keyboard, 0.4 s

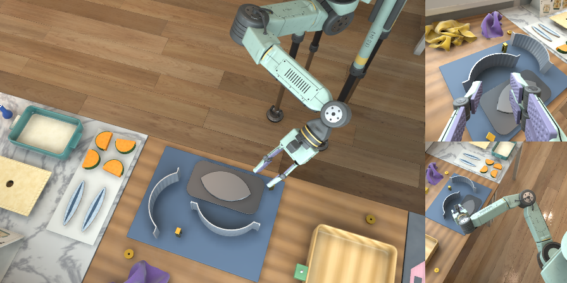R 144 1002 411, -66 62 -41, -59 -10 80, 40. Camera 1941, -1 89 46, 100 1 0

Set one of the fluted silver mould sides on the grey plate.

> a17 f29 s73 k5 e12 j1
